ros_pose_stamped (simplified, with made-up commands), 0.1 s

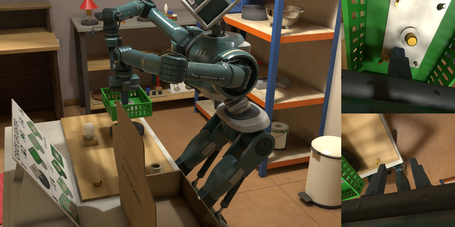R 403 -265 973, 0 0 -100, -19 -98 0, 44. L 425 37 885, 1 -2 -100, -100 0 -1, 0. Base. Camera 783 1568 1522, -31 -87 -39, -94 34 0
right_pose: {position: {x: 0.4028, y: -0.2647, z: 0.9731}, orientation: {x: 0.995, y: -0.097, z: 0.001, w: 0.000}}
right_gripper: {position: 0.0437}
left_pose: {position: {x: 0.4254, y: 0.0366, z: 0.8847}, orientation: {x: 0.706, y: -0.708, z: 0.009, w: 0.003}}
left_gripper: {position: 0.0000}
base: {forward: 0.0000, left: 0.0000, turn_left: 0.000}

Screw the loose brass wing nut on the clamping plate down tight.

right_pose: {position: {x: 0.4029, y: -0.2646, z: 0.9730}, orientation: {x: 0.995, y: -0.097, z: 0.001, w: 0.000}}
left_pose: {position: {x: 0.4224, y: 0.0426, z: 0.8892}, orientation: {x: 0.706, y: -0.708, z: 0.008, w: 0.005}}
